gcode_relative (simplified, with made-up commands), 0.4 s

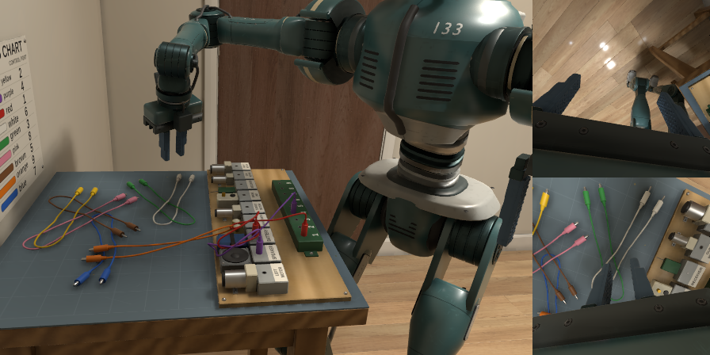R 330 -396 123, -13 -25 -96, -99 7 11, 26. L 379 334 227, 0 0 -100, 0 -100 0, 110. Base. Camera 862 368 444, -68 -63 -37, -69 72 5

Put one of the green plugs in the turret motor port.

T1 G91 G1 X20.2 Y-92.8 Z-36.3 A-23.0 B-2.9 C-1.5 S26.0
